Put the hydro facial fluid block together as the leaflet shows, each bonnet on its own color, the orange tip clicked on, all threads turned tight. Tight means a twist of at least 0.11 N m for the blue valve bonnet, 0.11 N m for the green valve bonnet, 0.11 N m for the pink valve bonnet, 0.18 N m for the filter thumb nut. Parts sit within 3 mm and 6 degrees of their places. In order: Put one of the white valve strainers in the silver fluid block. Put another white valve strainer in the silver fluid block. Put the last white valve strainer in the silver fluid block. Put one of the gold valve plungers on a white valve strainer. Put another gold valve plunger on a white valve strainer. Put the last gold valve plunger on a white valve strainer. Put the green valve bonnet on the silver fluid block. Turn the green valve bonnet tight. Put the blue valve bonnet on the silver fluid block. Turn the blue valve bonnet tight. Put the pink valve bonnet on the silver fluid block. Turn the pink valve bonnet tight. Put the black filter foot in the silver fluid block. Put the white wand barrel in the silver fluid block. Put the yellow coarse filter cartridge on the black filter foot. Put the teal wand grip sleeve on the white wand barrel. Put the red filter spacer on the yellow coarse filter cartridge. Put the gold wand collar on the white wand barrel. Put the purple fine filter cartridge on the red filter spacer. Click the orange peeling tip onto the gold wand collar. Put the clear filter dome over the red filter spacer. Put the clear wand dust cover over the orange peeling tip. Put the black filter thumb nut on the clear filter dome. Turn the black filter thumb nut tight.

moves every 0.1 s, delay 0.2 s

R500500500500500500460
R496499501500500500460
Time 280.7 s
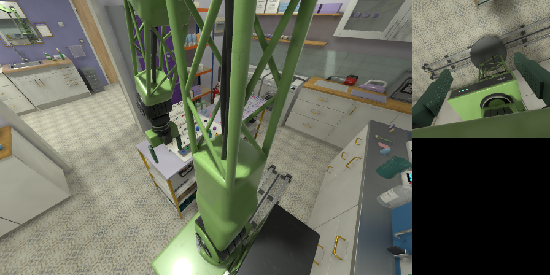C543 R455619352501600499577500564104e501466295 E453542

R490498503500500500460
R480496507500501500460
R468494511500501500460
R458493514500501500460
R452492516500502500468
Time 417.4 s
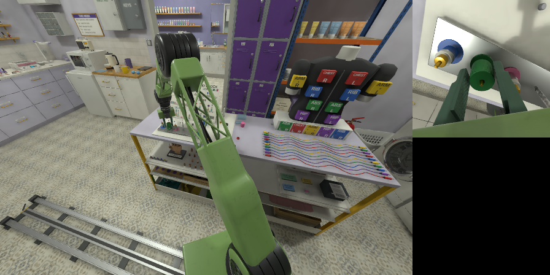C540 R426656465500600500588500547038e472523384 E484540

R500500500501461499500
R500500500500460500500
R500500500500460500500
R500501501500461500500
R500500500500461500500
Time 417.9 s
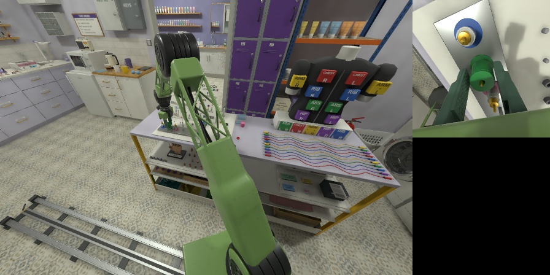C540 R426655465500600500531500595038e472523384 E484540

R500500500500461500500
R500500500500460500500
R500500500500460500500
R500500500500461500500
R500500500500461500500
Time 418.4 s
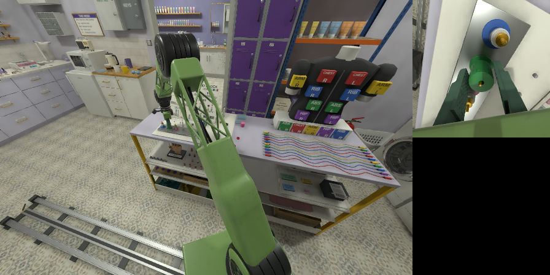C540 R426656466500600500456500590038e472524384 E484540

R500500500500462500486
R500500500500476500500
R500500500501491500500
hold
R500500500500502500500
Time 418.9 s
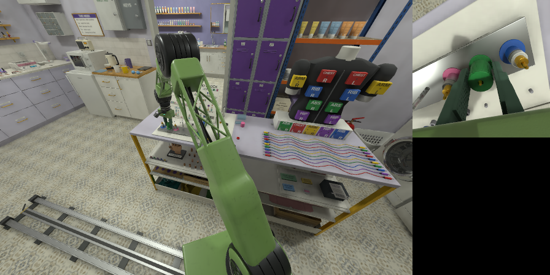C540 R426656465500600500410500544031e472524384 E484540

R500500500500516500500
R500500500500532500500
R500500500500539500500
R500500500500540500500
R500500500500539500500
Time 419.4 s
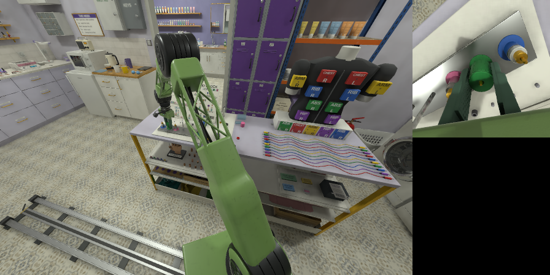C540 R426656465500600500423500563030e472523384 E484540

R500500500500537500500
R500500500500531500500
R500500500500522500500
R500500500500511500500
hold
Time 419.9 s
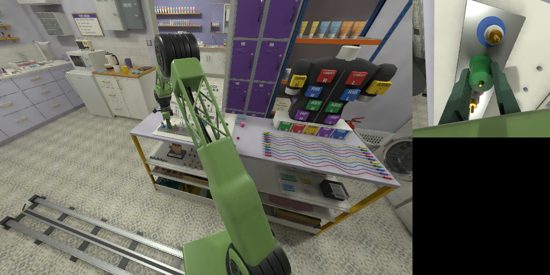C540 R426656465500600500482500598030e472524384 E484540

hold
R500500500500517500500
R500500500500534501500
R500500500500539501500
R500500500500540500500
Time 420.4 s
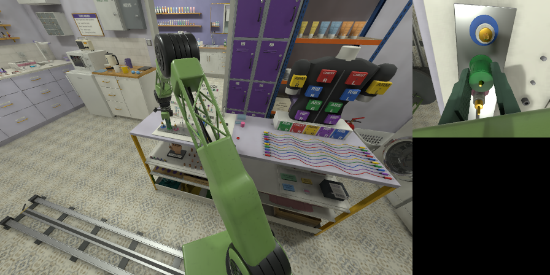C540 R426656466500600500503500600030e472524384 E484540

R500500500500540500500
R500500500500537501500
R500500500500530501500
R500500500500521500500
R499499500500510500500
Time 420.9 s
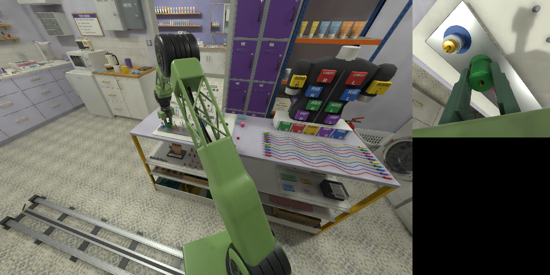C540 R426656466500600500570500571030e472524384 E484540

hold
hold
R500500500500517501500
R500500500500534501500
R500500500500539500500
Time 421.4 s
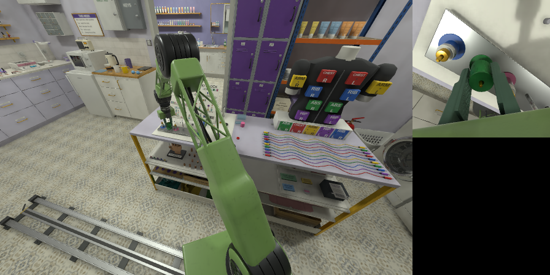C540 R426656466500600500582500557030e472524384 E484540

R499500499500539500500
R499500499500540501500
R499500500500537501500
R500499500500530500500
R499499500500521500500
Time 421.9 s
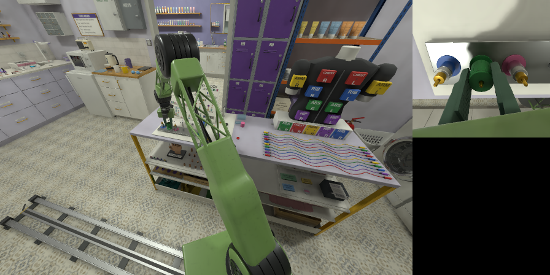C540 R426656466500600500599500488030e472524384 E484540

R499499500500510501500
hold
hold
R499499500501517500500
R499500500501534500500
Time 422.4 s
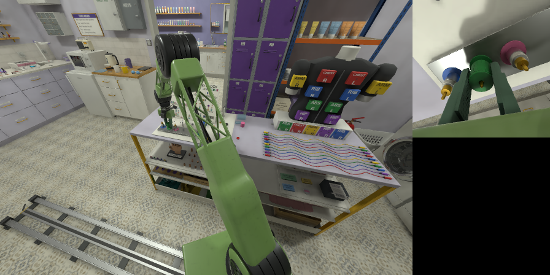C540 R427656466500600500590500457030e472524384 E484540

R499500500500539501500
R499500500500540501500
R499500500501540500500
R499500500500540501500
R499500500500541501500
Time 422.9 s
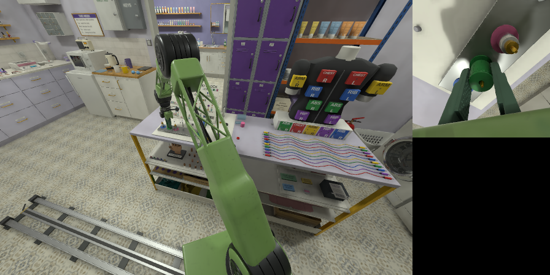C540 R427656466500600500553500415030e472524384 E484540

R499500500501541500500
R499500500501540500500
R499500500501540501500
R499500500501540500500
R499500500500540500500
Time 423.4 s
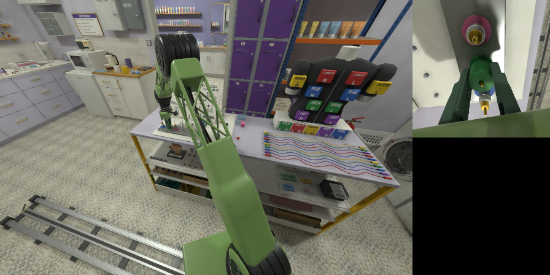C540 R427656465500600500478500402030e472524384 E484540

R499500500500531500500
R499499500501514500500
hold
R499499500500500500500
hold
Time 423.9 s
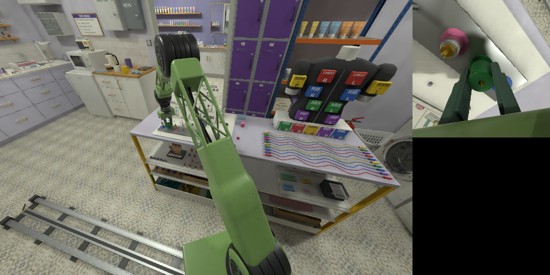C540 R427656465500600500428500431030e472524384 E484540

hold
R499499500500500500510
R499499500501500500508
hold
R499499500500499500500
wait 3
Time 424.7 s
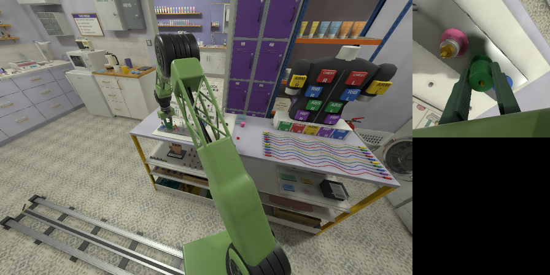C540 R427656465500600500427500432030e472524384 E484540

hold
R500501500500491500500
R500501500500475500500
R500500500500464500500
R500500500500460500500
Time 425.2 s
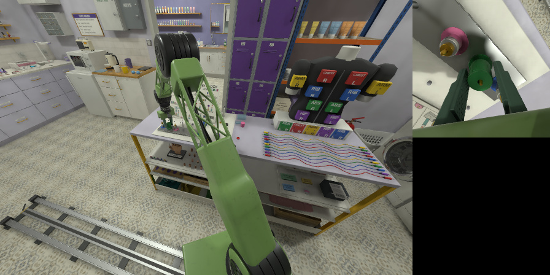C540 R426656465500600500431500427038e472524384 E484540

R500500500500460500500
R500500500500461500500
R500500500500461500500
R500500500500460500500
R500500500500460500500
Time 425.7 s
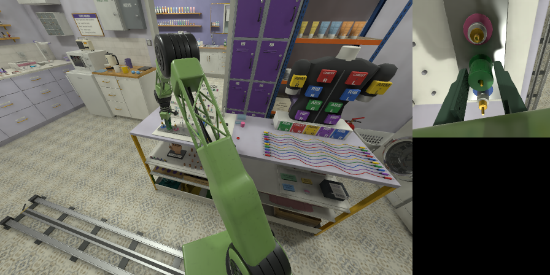C540 R426656465500600500498500400038e472524384 E484540

R500500500500460500500
R500500500500461500500
R500500500500461500500
R500500500500460500500
R500500500500460500500
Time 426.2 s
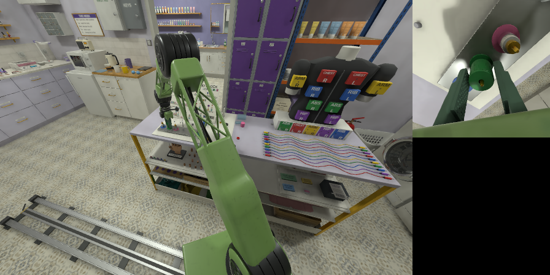C540 R426656465500600500568500426038e472524384 E484540

R500500500500461499500
R500500500500461499500
R500500500500460500500
R501500500500460500500
R500500500500461500500
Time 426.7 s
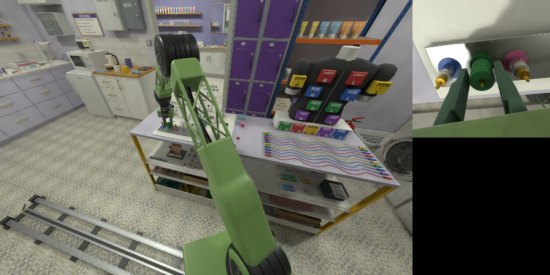C540 R426656465500600500600500494038e472524384 E484540

R500500500500461500500
R500500500500460500500
R500500500500460500500
R500500500500461500500
R500500500500461500500
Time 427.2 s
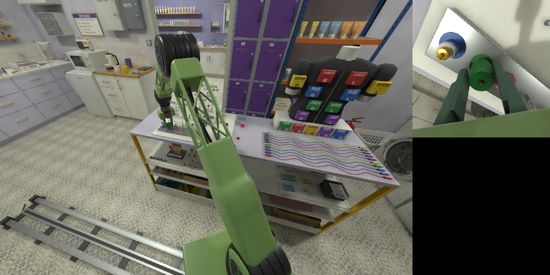C540 R426656465500600500576500565038e472524384 E484540

R500500500500460500500
R500500500500460500500
R500500500500461500500
R500500500501461500500
R500500500501460500500
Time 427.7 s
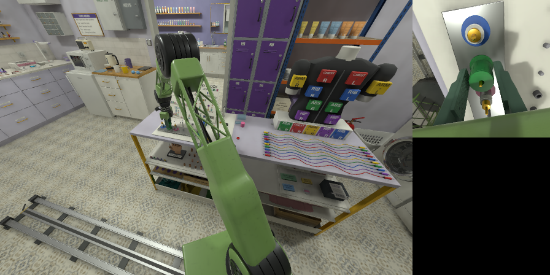C540 R426656465500600500510500600038e472524384 E484540

R500499500500460499500
R500500500500461499486
R500501500500473500500
R500500500500489500500
hold
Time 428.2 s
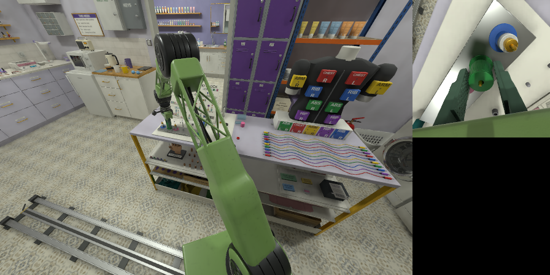C540 R426656465500600500438500579038e472524384 E484540

R500500500500501500500
R500500500500513500500
R500500500500528500500
R500500500500537500500
R500500500500539500500
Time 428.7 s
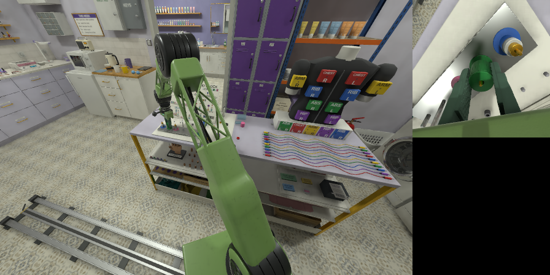C540 R426656465500600500437500578030e472524384 E484540

R500500500500539501500
R500500500500539501500
R500500500500539500500
R500500500500539500500
R500500500500539501500
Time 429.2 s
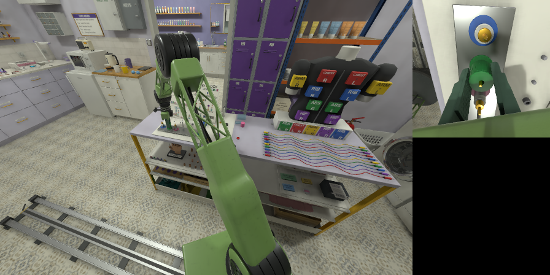C540 R426656466500600500505500600030e472524384 E484540

R500500500500540501500
R500500500500540500500
R500500499500539500500
R500500499500539501500
R500500499500539501500
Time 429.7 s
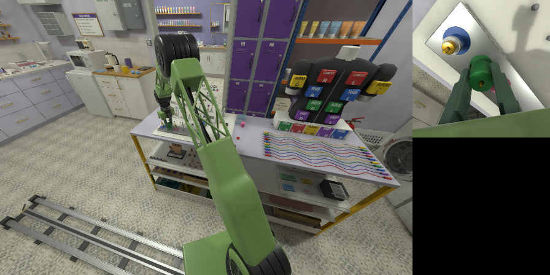C540 R426656466500600500573500569030e472524384 E484540

R500500499500539500500
R500500499500539500500
R499500499500539501500
R499500499500539501500
R499500499500539501500
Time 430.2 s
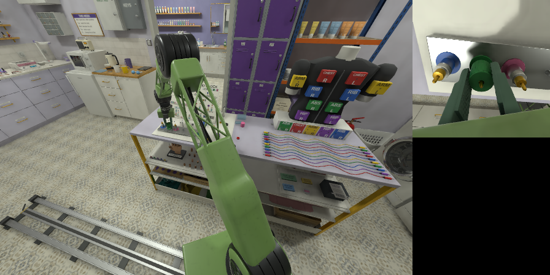C540 R426656466500600500600500500030e472524384 E484540

R499500499500539501500
R499500499500539500500
R499500499500540500500
R499500500501540501500
R499500500501540501504
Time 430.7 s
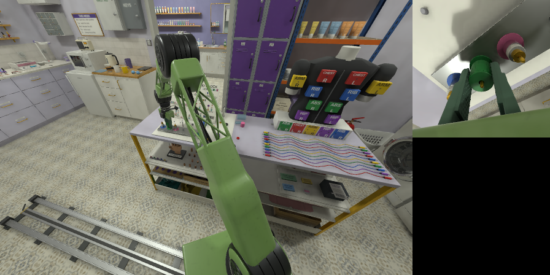C540 R427656466500600500573499432030e472524384 E484540

R500500500500537500500
R500500500500529500500
R500500500500519500500
R500500500500509500500
hold
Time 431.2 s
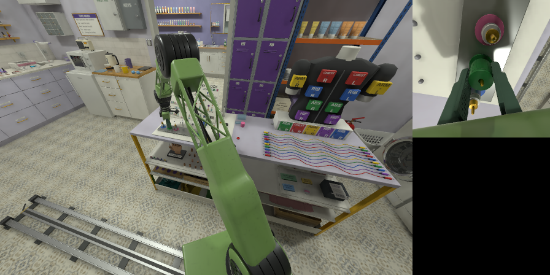C540 R426656465500600500514500401032e472524384 E484540

hold
R500500500500510500500
R500500500500517500500
R500500500500512500500
hold
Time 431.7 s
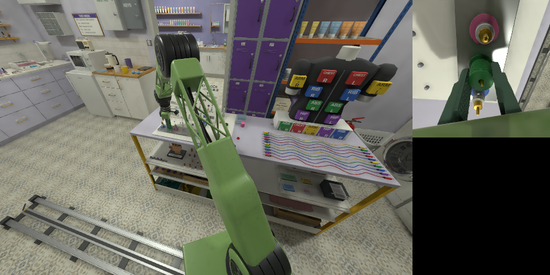C540 R426656465500600500502500400032e472524384 E484540

hold
R500500500500501500510
R500500500500501500509
hold
hold
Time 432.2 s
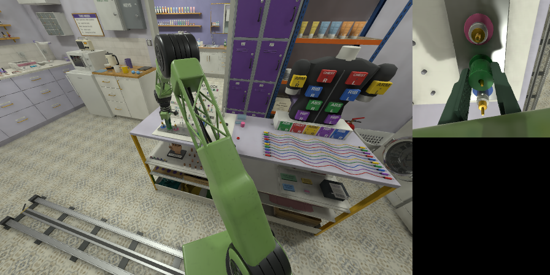C540 R426656466500600500491500400031e472524384 E484540

R500499500
R500494500
R500486500
R501474500
R502466500
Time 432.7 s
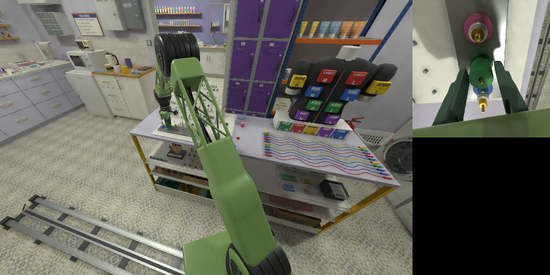C540 R426654465500600500491500400040e472523384 E484540

R506470501500499500500
R511481503500497500508
R518491505500491500500
R524496505500484500500
R533502508500479500500
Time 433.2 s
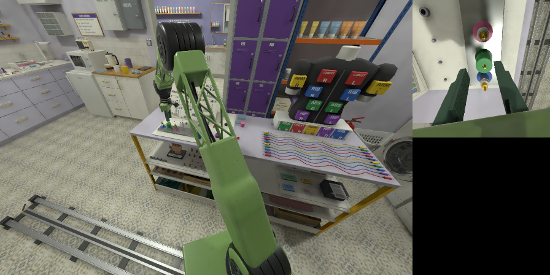C540 R430641466500600500495500400043e476517379 E484540

R543504510500475500500
R550503512500473500500
R551502512500472500500
R552503512500471500500
R552503512500471499500
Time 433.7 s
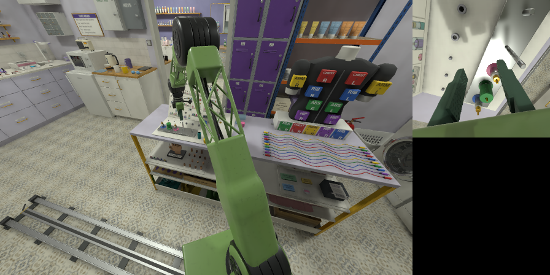C540 R452641471500600500539500408048e488514382 E484540

R552503512500471499500
R550503512500472500500
R545502511500476500500
R536502508500480499500
R523502505500482499500
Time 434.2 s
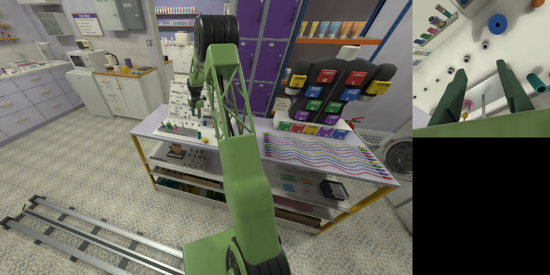C540 R481643478499600500581500442048e503513386 E484540

R514503504500485500500
R513507503500491500500
R515512503
R510515502
R504514501
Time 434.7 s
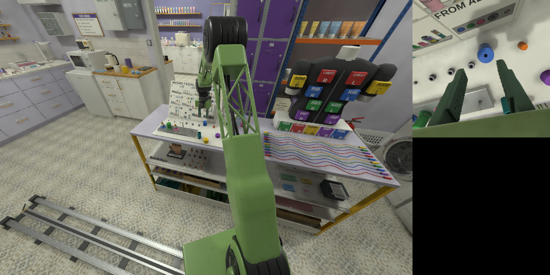C540 R492646481500600500594500465048e511514388 E484540

R501508501
hold
hold
hold
R499506499
R499512499
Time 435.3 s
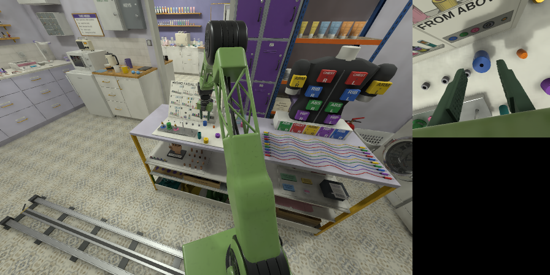C540 R494650481500600500594500465048e512516391 E484540

R500518500
R500521500
R500519500
R500514500
R500508500
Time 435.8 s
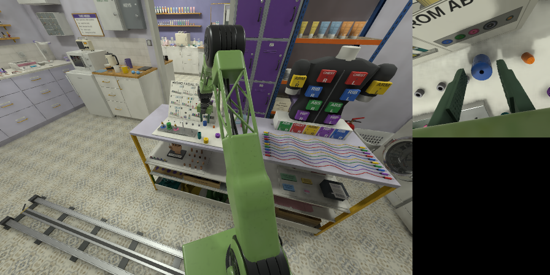C540 R494658481500600500593500465048e511519394 E484540

R500503500500500500480
hold
hold
hold
R500498500
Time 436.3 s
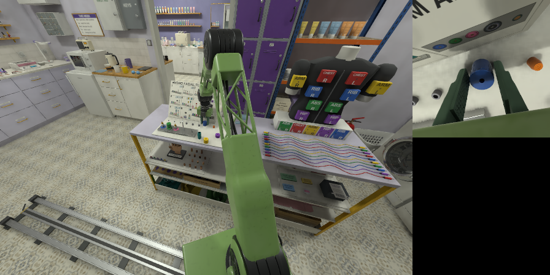C540 R494662481500600500593500465033e511521396 E484540

R500493500
R498487499
R492482498
R487480498500498500500
R488486498500491500500
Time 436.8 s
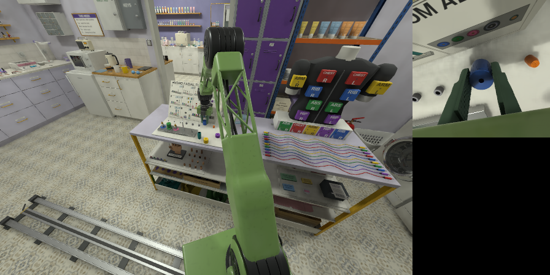C540 R494659481500600500593500465031e511520394 E484540

R492494499500484500500
R493498500500479500500
R489498499500475500500
R482496497500470500500
R476494496500466500500
